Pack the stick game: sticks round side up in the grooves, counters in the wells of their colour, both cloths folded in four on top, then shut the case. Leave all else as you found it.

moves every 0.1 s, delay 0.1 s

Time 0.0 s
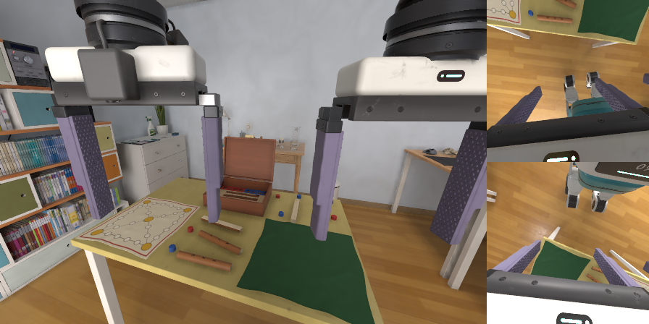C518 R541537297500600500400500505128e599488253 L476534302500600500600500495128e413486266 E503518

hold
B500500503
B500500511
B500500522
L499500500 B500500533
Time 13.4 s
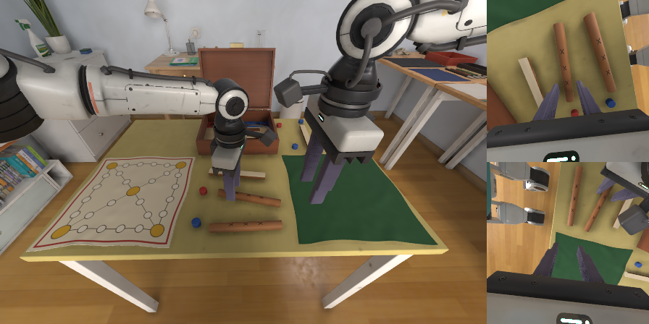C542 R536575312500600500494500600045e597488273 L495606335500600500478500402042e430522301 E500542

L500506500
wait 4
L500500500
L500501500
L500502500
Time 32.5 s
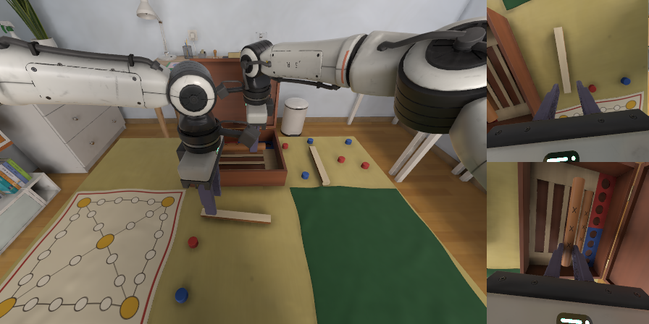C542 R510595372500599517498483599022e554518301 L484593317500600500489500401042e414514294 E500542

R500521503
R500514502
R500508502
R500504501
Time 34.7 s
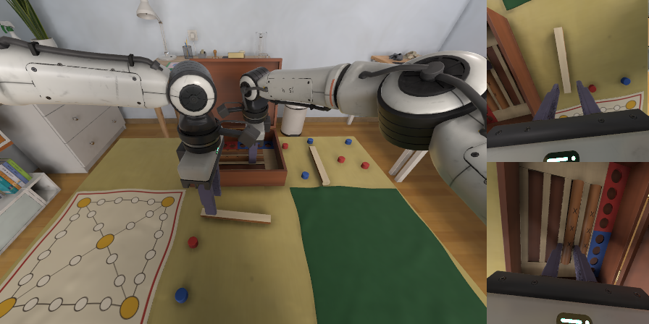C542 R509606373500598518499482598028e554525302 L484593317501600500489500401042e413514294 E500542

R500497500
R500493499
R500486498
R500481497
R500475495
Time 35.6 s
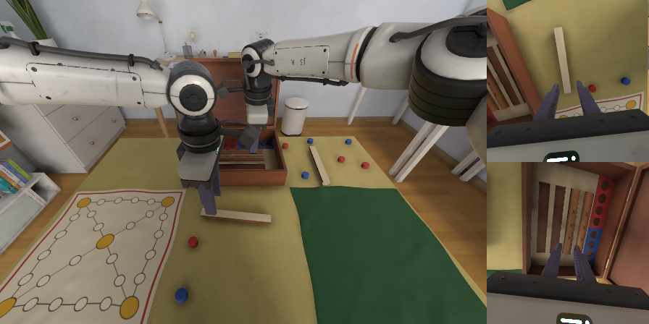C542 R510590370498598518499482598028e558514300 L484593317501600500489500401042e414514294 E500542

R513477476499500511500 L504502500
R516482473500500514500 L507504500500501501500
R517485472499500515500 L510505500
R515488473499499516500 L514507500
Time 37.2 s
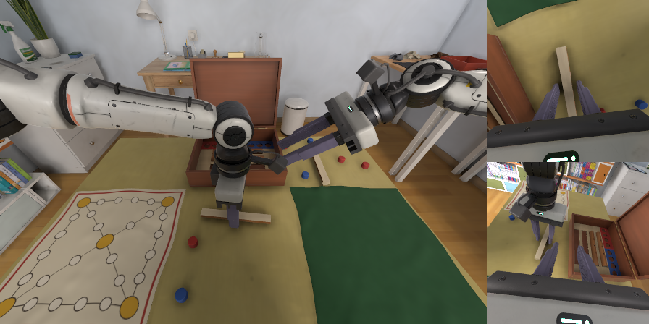C542 R524571336421560509505492600045e624527271 L497608317500600500488500401042e426521301 E500542

R504495486498497516500
R504496486499497517500
R505496487499498517500
R506495486498498516500
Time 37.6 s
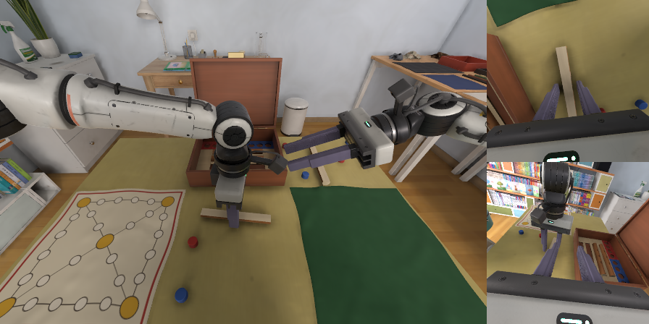C542 R527569329407536504503495600045e631539263 L497608317500600500488500401042e426521301 E500542

R506495486498498516500
R506495487498498515500e504511491
R506495488498498514500e503507493
R504496490499498512500
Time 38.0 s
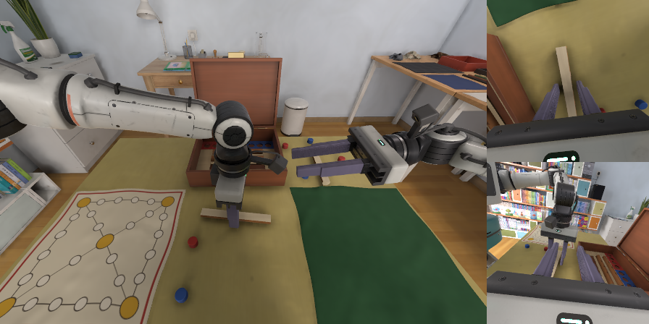C542 R529567324401516501501498600045e632543259 L497608317500600500488500401042e426521301 E500542

R504498493499498510500
R503498495499499507500
R501499497500500504500
R500499498
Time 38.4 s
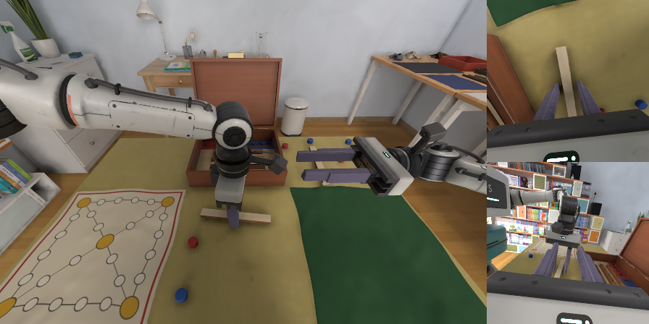C542 R531566321400500499499500600045e633547257 L497608317500600500488500401042e426521301 E500542

R500500499
hold
hold
L500502500
L500504500500499500500
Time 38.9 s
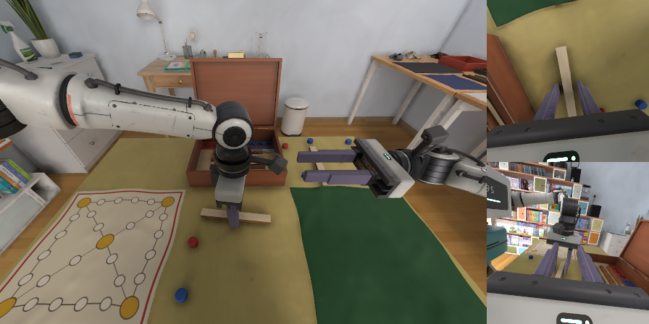C542 R531566320400499499499500600045e633547257 L497608317500600500488500401042e426521301 E500542

L500505500
L500504500
L500503500500500499500
hold
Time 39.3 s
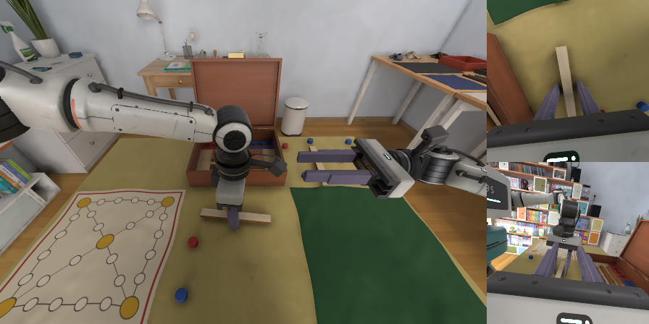C542 R531566320400500499499500600045e633547257 L497610317500600500489500401042e427522301 E500542

L500500500
hold
L500500500500500500460
L500500500500500500460
L500500500500500500460
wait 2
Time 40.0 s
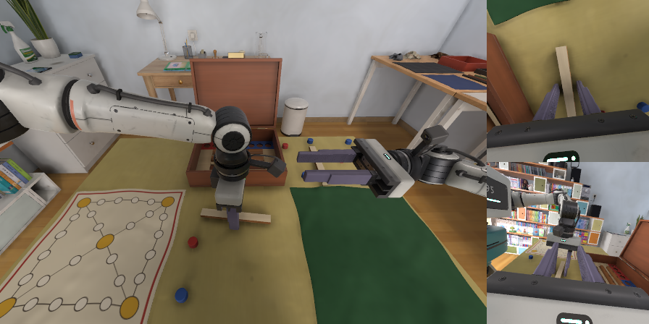C542 R531566320400500499499500600045e633547257 L497610317500600500489500401042e426523301 E500542

L500500500500500500477
hold
hold
L500497500
L500492500e502494499
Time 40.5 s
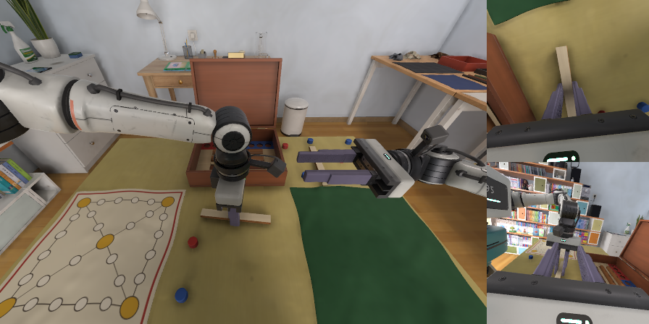C542 R531566320400500499499500600045e633547257 L497610317500600500489500401022e426522301 E500542

L500486500e502491498
L500482500e500489497
L500475500
L500469500
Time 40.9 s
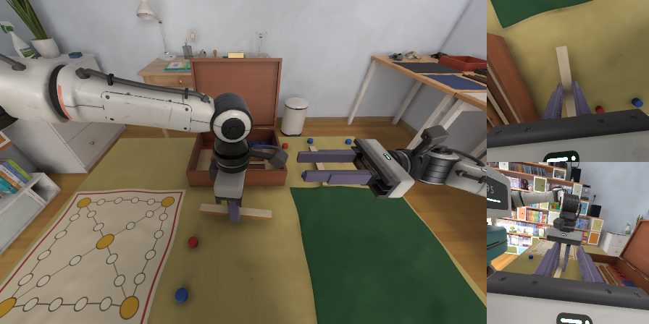C542 R531566320400500499499500600045e633547257 L497603317500600500489500401022e426519300 E500542

L501465500499500499500
L501464500499500496500
L501468501499499491500
L502473501499499487500e474498491
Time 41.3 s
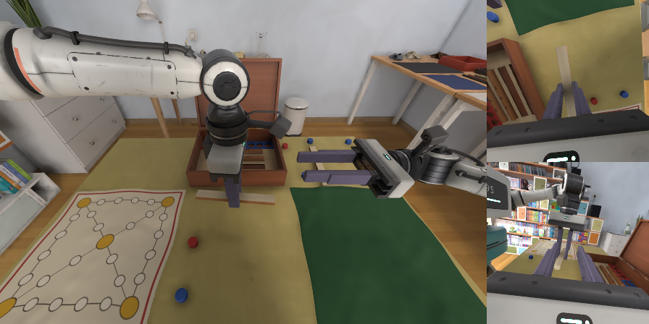C542 R531566320400499499499500600045e633547257 L497588317505600499489500401022e423514298 E500542

L503481501499499485500e471502490
L504488500499499484500
L504491500499499484500
L503491501499499484500
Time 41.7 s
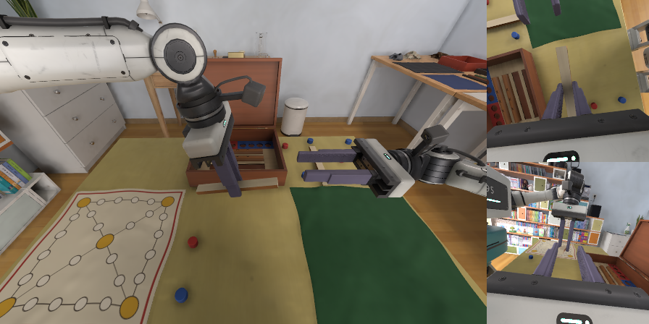C542 R531566320400500499499500600045e633547257 L499580318528596498491501400022e411515294 E500542

L503490501499499484500
L503491501499499484500
L503490501499499484500
L503490500499499484500
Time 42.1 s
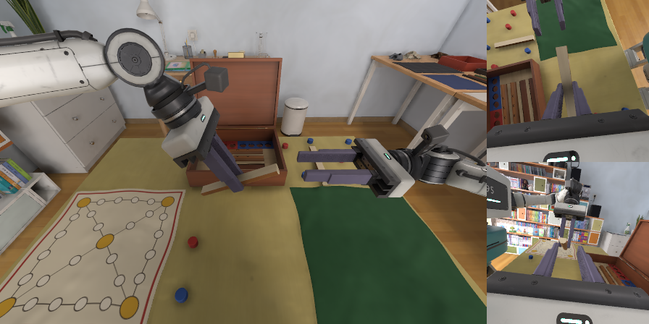C542 R531566320400500499499500600045e633547257 L500576318550587498492502400022e399522290 E500542

L503490501499499484500e480516488
L503489501499499484500e482516488
L502488501499499484500e482518487
L501488501499499484500e484518487
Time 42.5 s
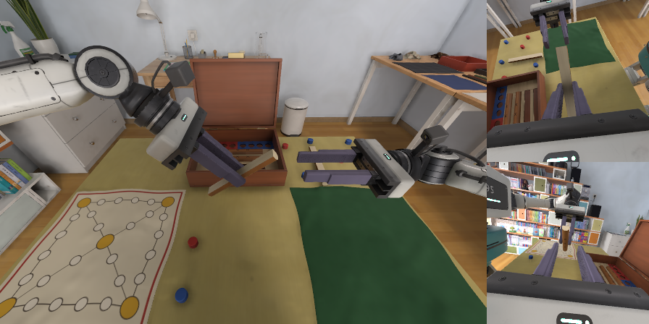C542 R531566320400500499499500600045e633547257 L501572319569572498495502400022e390530284 E500542

L502489501499499484500
L502489501499499484500
L501488501499499483500
L501487501499499483500
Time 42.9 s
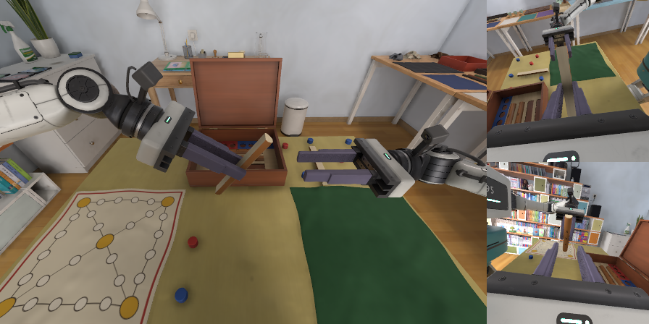C542 R531566320400500499499500600045e633547257 L502566319585553498497502400022e384538279 E500542

L501487501499499484500
L501488501499499484500
L500488501499499484500
L500488501500499484500
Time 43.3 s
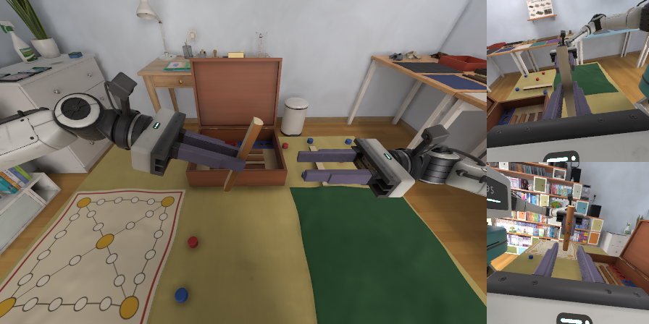C542 R531566320400500499499500600045e633547257 L502560319596528499499501400022e380550273 E500542

L500488501500499485500e499526491
L500489501499499486500e502528492
L500491501499500488500e503525494
L500493501499500490500e503520495
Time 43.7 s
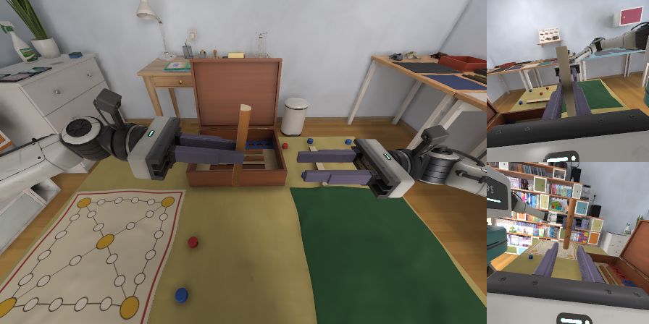C542 R531566320400500499499500600045e633547257 L502556320600509500500500400022e380559270 E500542

L500495500500499493500e503515496
L499496500500499496500e503511497
hold
hold
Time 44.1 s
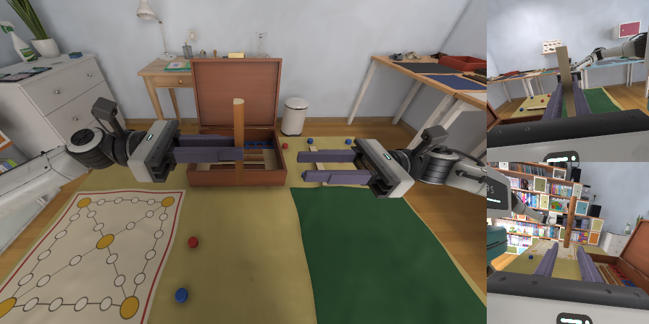C542 R531566320400500499499500600045e633547257 L502554320600500501501500400022e381566268 E500542

hold
R498500500499500500495
R495500500
R491500500
R488500500
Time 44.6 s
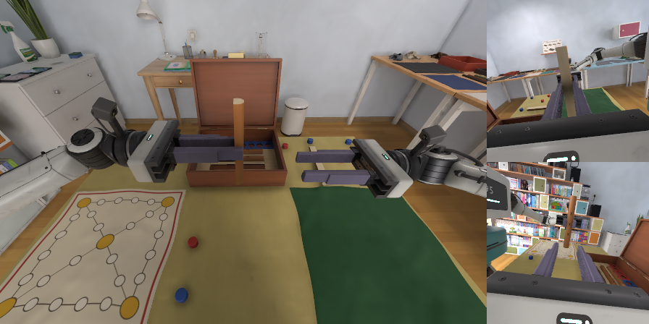C542 R530566320400500499499500600045e633547258 L502554320600500501501500400022e381566268 E500542

R485500500
R481500499
R478500499
R477500500
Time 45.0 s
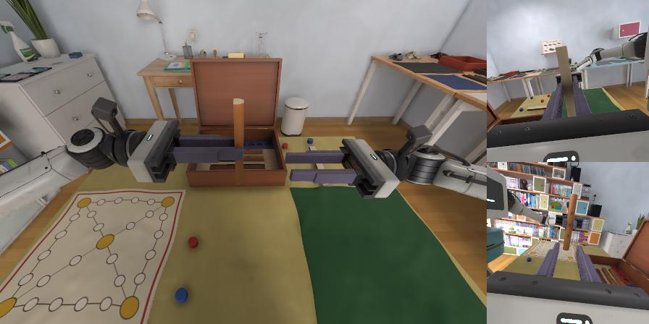C542 R522566320400500499499500600040e631548262 L502554320600500501501500400022e381566268 E500542

R476500500
R476500500
R477500500
R477500500500499500500
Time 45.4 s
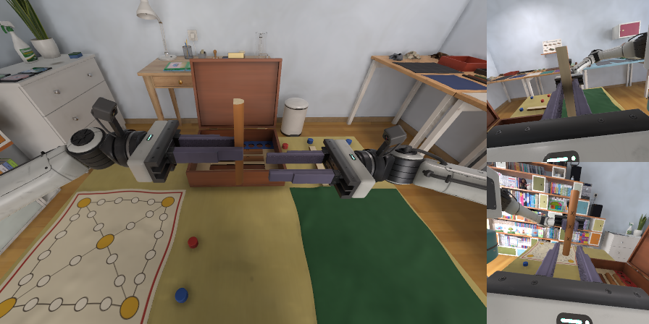C542 R513566320400500499499500600040e629549266 L502554320600500501501500400022e381566268 E500542

R478500500e491500514
R479500500
R483499499
R487500500
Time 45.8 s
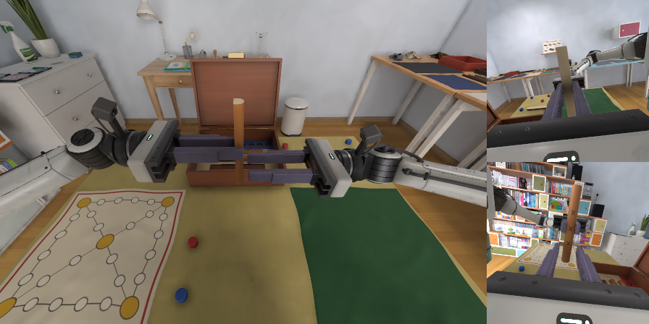C542 R503566320400500498498500600040e625550272 L502554320600500501501500400022e381566268 E500542

R491500500
R494500500
hold
hold
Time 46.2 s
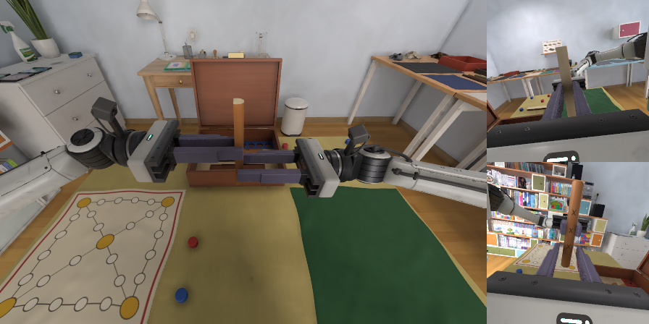C542 R498566320400500498498500600040e623551274 L502554320600500501501500400022e381566268 E500542

hold
R499500500500501499494
hold
hold
hold
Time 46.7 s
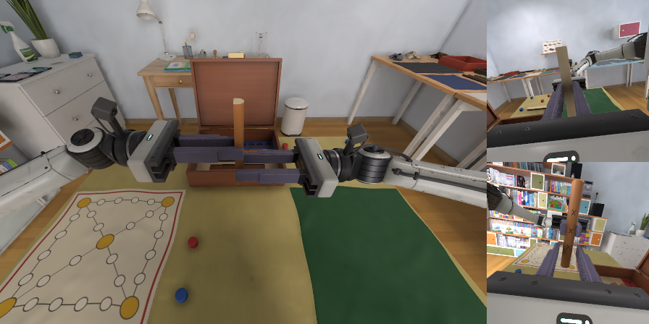C542 R498566320400500499499500600035e623551274 L502554320600500501501500400022e381566268 E500542

hold
hold
R500500500501500500466
hold
hold
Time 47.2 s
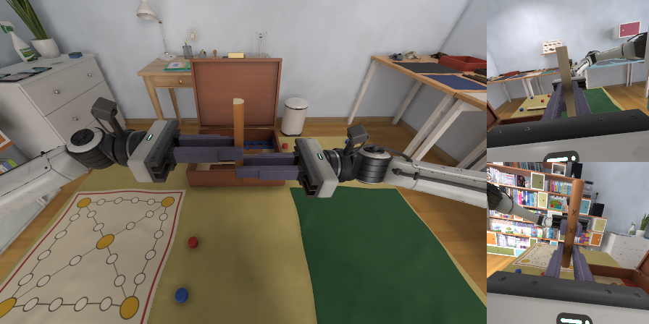C542 R498566320400500499499500600022e623551274 L502554320600500501501500400022e381566268 E500542

hold
hold
hold
L500500500500500500523
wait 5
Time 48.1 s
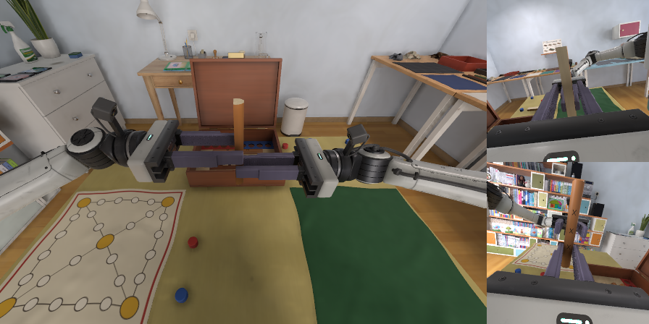C542 R498566320400500499499500600022e623551274 L502554320600500501501500400045e381566268 E500542

R500500500
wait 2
L497500500
L493500500e499504496
L487500500e498507492
L481500500e496508488
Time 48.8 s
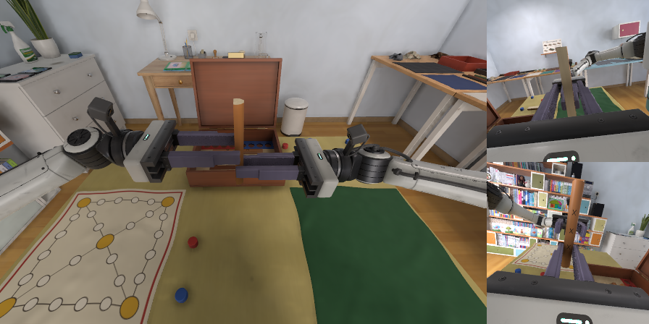C542 R498566320400500499499500600022e623551274 L500554320600500501501500400045e380567267 E500542

L475501500e495508485
L470502500e495510483
R500501501500501499500 L466504500e495511481
R500501503500501497500 L464508499e497512481
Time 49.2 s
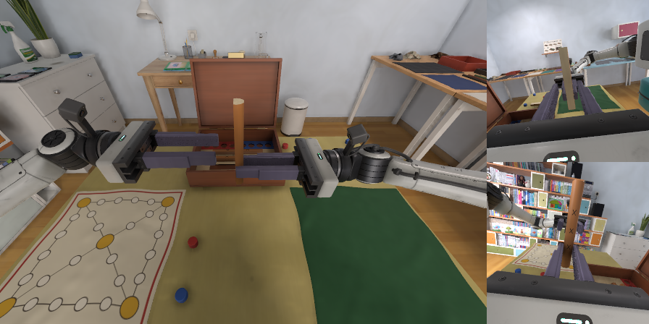C542 R498566320400501499499500600022e623551274 L488554320600500501501500400045e378570261 E500542

R500502505500500494500 L465511499e499513482
R500503507500500492500 L466512499e500513484
R500504509500500489500 L467513500e502514486
R501505511501500487500 L470512500e502511489
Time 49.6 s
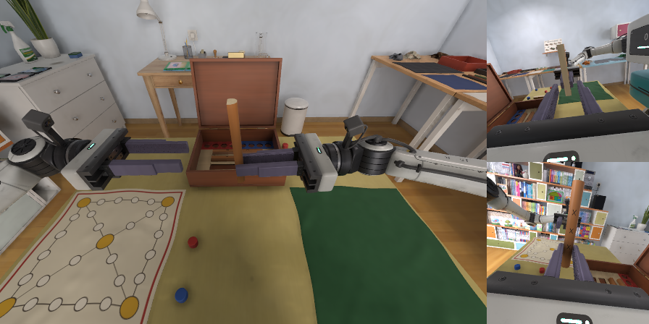C542 R498567323401510500500500600022e622546275 L472559320600500501501500400045e377575252 E500542

R501506513501501485500 L475510499500501499500e503509492
R502506513501501484500 L481507499e504508495
R502506513501501484500 L487505500e502505497
R502506514501501484500 L492504500e500502498
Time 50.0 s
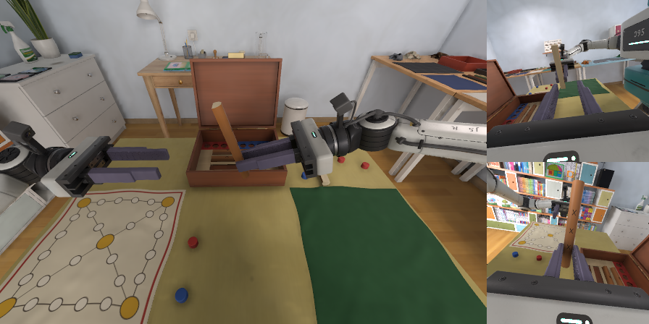C542 R499569328405532501500498600022e619534279 L462563319600500501501500400045e378580248 E500542

R502506514501501484500
R503506514501501484500 L499500500
R503506514501501484500
R503505514501501483500e474466507
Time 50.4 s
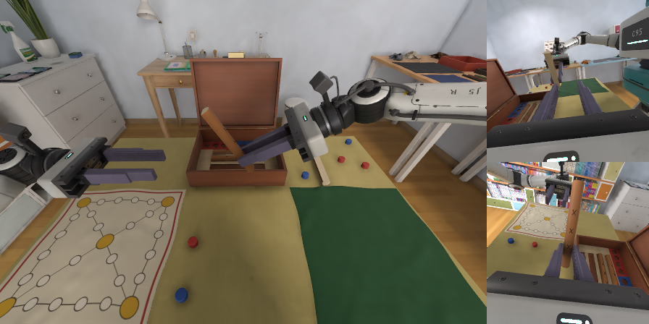C542 R500572334416554502501497600022e612520283 L460564320600500501501500400045e378580247 E500542

R503505514501501483500e472467506
R504505514501500484500e471472505
R504506513501500484500
R504505513501501484500
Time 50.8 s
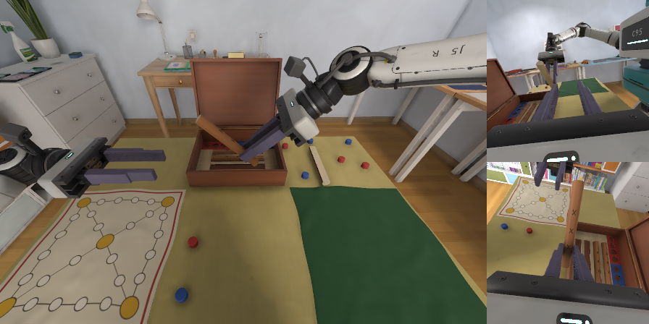C542 R502575341434575504500495600022e597504286 L460564320600500501501500400045e378580247 E500542

R504504514501501484500e471485506
R505504514501501484500e473491507
R505504514501501484500e473495507
R504504514502501484500e472497507
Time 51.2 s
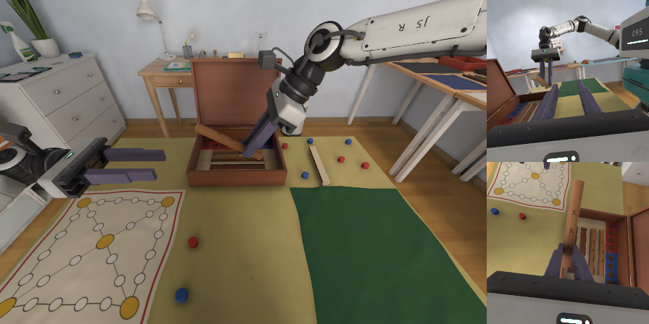C542 R504576346452588505501494600022e587500288 L460564320600500501501500400045e378580247 E500542

R504504514501500484500
R505503513501500484500e468499507
R505503513501501484500e470503507
R505505514502501484500e468506507
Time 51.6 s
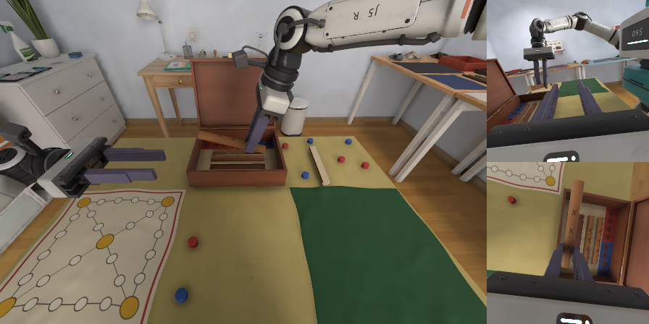C542 R506578352475597507500493600022e574499292 L460564320600500501501500400045e378580247 E500542

R505511516501501485500e466512509
R505519516501501486500e469518510
R503527514501500490500e478522511
R501532511501500494500e489526511
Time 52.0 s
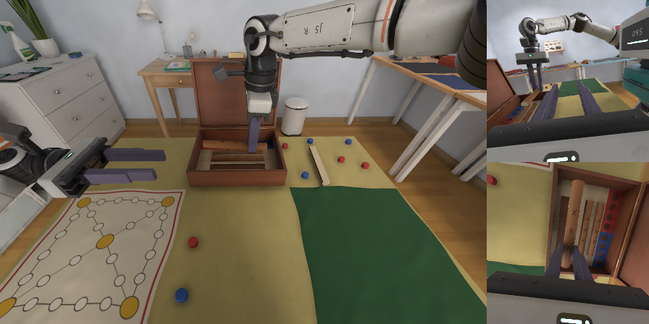C542 R508584359497600508499492600022e559505296 L460564320600500501501500400045e378580247 E500542

R500533509
R501532507
R500526506
R500521504
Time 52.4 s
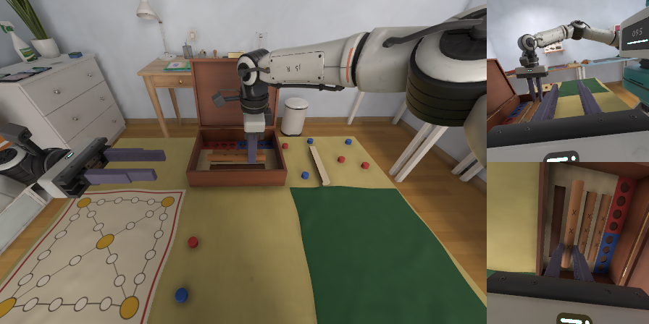C542 R508598363500600509499491600022e556515300 L460564320600500501501500400045e378580247 E500542

R500514503
R500508502
R500504501
hold
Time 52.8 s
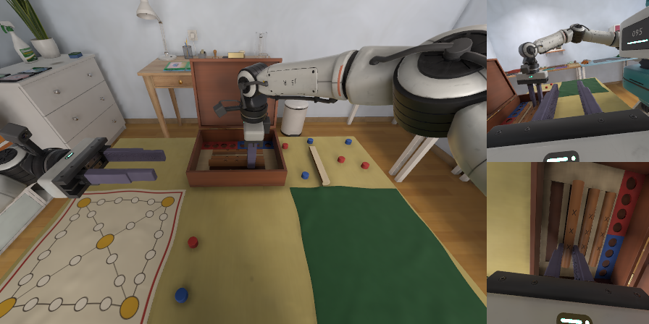C542 R508604364500600509499491600022e555520301 L460564320600500501501500400045e378580247 E500542

hold
hold
R500502500
R501504500
R501506500
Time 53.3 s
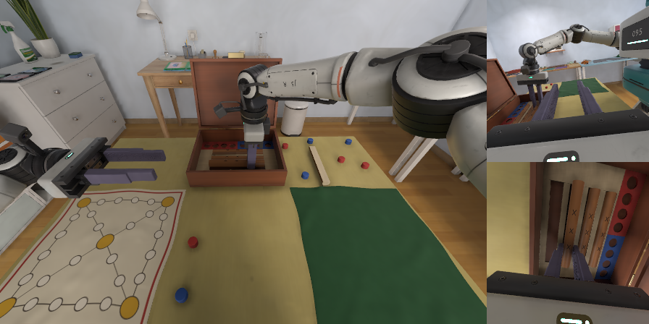C542 R508605364500600509499491600022e555520301 L460564320600500501501500400045e378580247 E500542

R501505500
hold
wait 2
R500500500500499500510
R500500500500499500506
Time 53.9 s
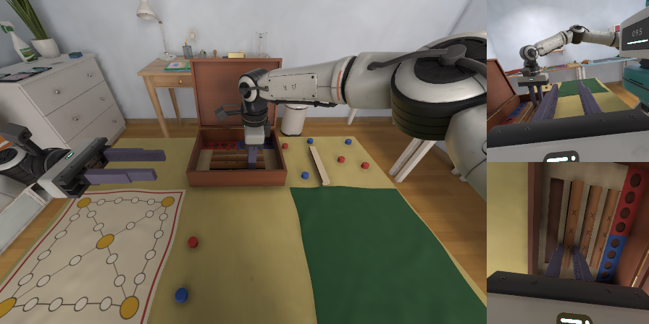C542 R509606364500600509499491600022e555521302 L460564320600500501501500400045e378580247 E500542

R500500500500500500500
hold
hold
hold
